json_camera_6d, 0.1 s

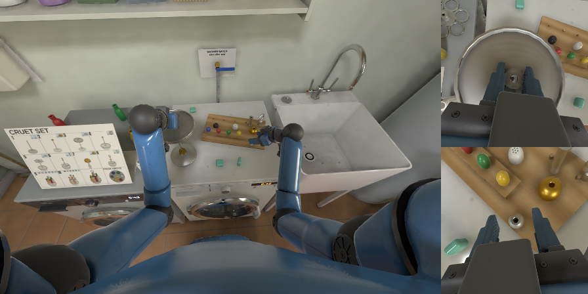R 174 -46 823, -44 3 90, 73 -56 38, 53. L -189 -97 646, 3 -12 99, 100 3 -2, 29. Base. Camera 729, 0 -56 -83
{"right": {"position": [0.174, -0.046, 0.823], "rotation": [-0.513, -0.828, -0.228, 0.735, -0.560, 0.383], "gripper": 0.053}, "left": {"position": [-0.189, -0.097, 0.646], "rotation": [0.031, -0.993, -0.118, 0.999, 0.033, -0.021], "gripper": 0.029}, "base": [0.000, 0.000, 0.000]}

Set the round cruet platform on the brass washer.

{"right": {"position": [0.174, -0.046, 0.823], "rotation": [-0.513, -0.828, -0.228, 0.735, -0.560, 0.383], "gripper": 0.053}, "left": {"position": [-0.189, -0.094, 0.653], "rotation": [0.031, -0.994, -0.109, 0.999, 0.035, -0.034], "gripper": 0.000}, "base": [0.000, 0.000, 0.000]}
